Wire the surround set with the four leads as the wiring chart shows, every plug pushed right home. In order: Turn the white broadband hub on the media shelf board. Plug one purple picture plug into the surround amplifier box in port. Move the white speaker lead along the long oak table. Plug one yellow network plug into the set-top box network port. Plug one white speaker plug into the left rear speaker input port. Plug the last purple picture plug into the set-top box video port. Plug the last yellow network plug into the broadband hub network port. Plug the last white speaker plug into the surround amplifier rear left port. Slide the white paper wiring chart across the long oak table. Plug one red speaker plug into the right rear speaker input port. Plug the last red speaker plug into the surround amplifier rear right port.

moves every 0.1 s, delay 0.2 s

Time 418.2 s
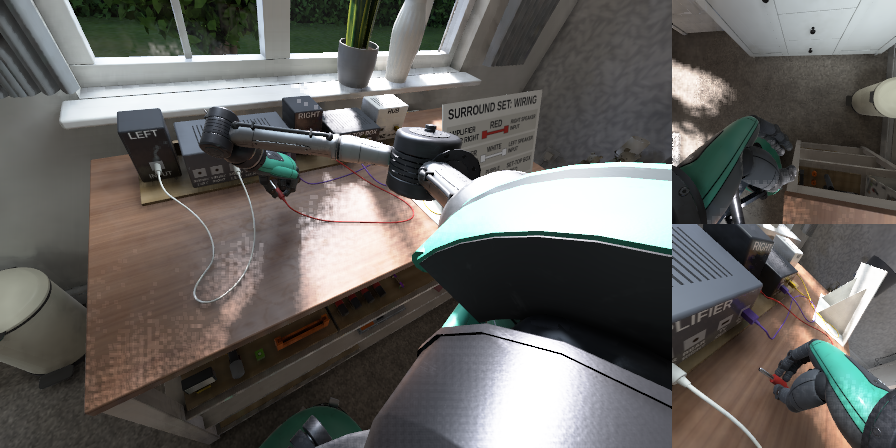C547 R483604378503600505581495558009t515536624i524560625m507561625r490542559l479541553e543550341 L378565247518574564531434568022t515472625i524435626m506435626r490460566l479461559e402543159 E454540

hold
hold
R500505500
R500511500
R500515500
R500516500
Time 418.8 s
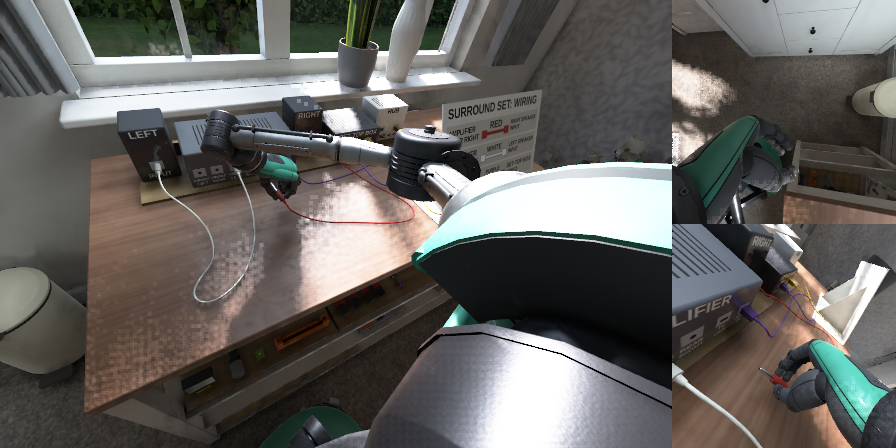C547 R483606377503600505581495558009t515536624i524560625m507561625r490542559l479541553e543551341 L378565247518574564531433568022t515472625i524435626m506435626r490460566l479461559e402543159 E454540

R500514500
R500511500
R500507500
R501505499
R501504499
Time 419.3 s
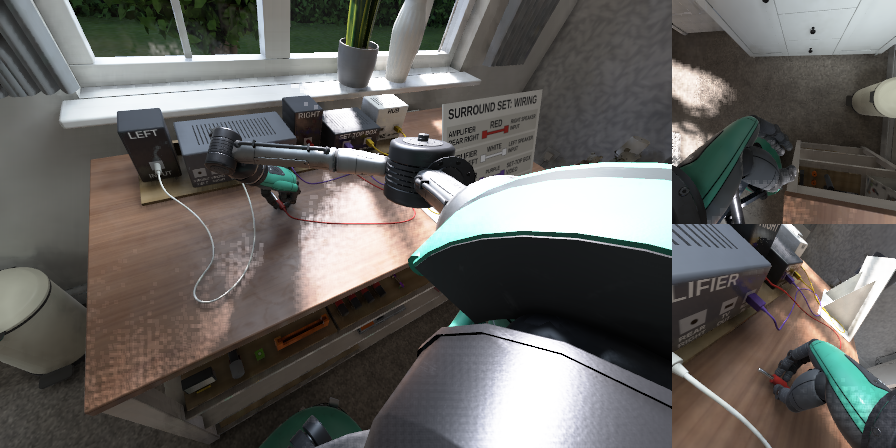C547 R483613378503600505581495558009t515536624i524560625m507561625r490542559l479541553e542554340 L378565247518574564531434568022t515472625i524435626m506435626r490460566l479461559e402543159 E454540

hold
hold
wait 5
R501502500500501500500t500502500i499498500m500499500
Rt500501500i500499500m500499500
R500502499500500500500t500499500i500501500m500501500
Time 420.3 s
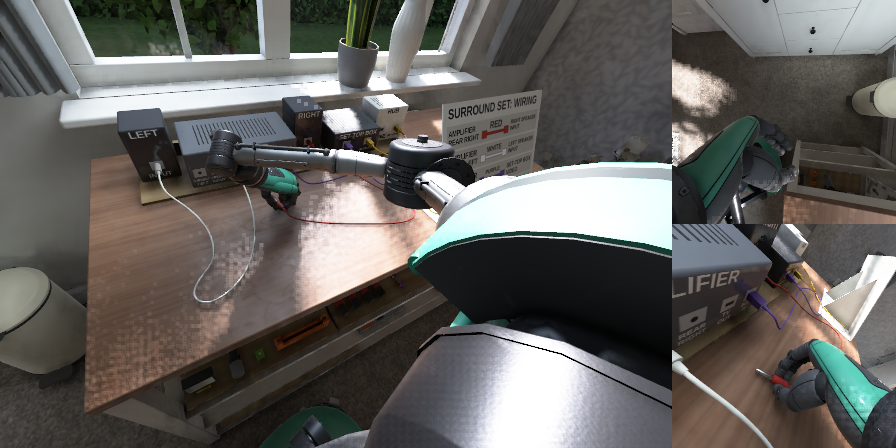C547 R483614378503600505582495558010t516536624i524560625m507561625r490542559l479541553e542554340 L378565247518574564531433568022t515472625i524435626m506435626r490460566l479461559e402543159 E454540

Rt500498500i500502500m500502500
hold
R501501500
hold
Rt500497501
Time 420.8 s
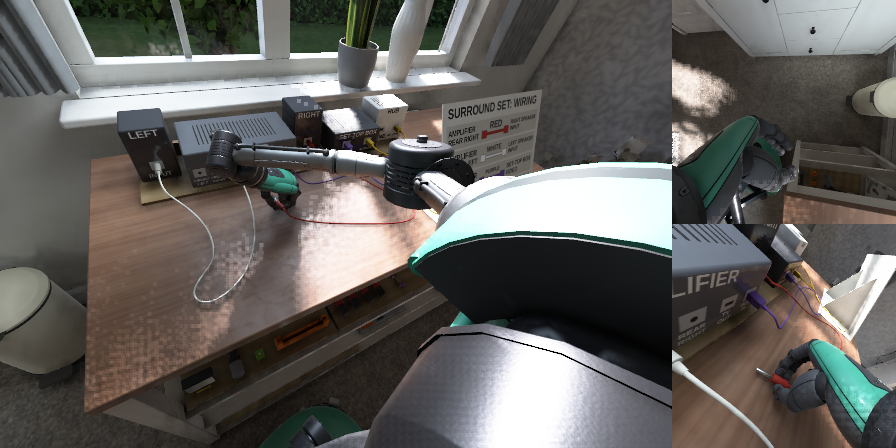C547 R483614377503600505582495558012t516535623i524562626m507563625r490542559l479541553e542554340 L378565247518574564531433568022t515472625i524435626m506435626r490460566l479461559e402543159 E454540

hold
hold
R500501501i500499500m500499500
R500501502t499499501i500497500m500498500r500499508l500498507
Rt499502501i500495500m500495500
Rt500500501i500494500
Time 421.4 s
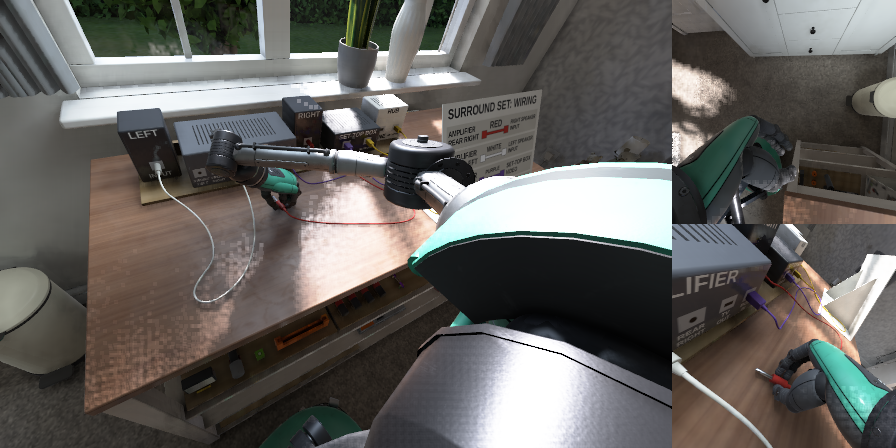C547 R483614378503600505582495558013t516535624i524562626m507563625r490542559l479541553e542554340 L378565247518574564531433568022t515472625i524435626m506435626r490460566l479461559e402543159 E454540

R500502501t500501500i500498500m499499500r500500501
Rt501505498i499497498m499498498r500500498l501501499
Rt501507497r500500497l501500497
Rt501508498i499496499m500496499r500500497l501500497
R501501500r500500497
